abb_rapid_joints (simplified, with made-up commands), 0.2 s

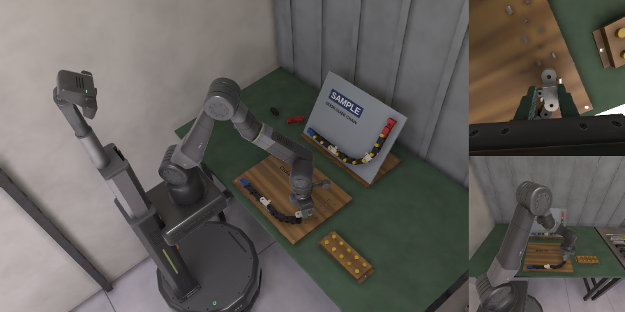R joints 49 42 89 0 50 -27, 334 -413 62, 0 0 -100, -38 -92 0, 31. Torso joints 481. Base. Camera -204 -1047 1393, 29 59 -76, 80 -59 -15
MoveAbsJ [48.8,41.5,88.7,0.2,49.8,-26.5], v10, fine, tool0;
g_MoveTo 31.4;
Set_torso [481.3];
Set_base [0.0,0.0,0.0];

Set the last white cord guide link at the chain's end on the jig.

MoveAbsJ [49.3,43.2,88.3,0.2,48.6,-26.8], v80, fine, tool0;
g_MoveTo 21.9;
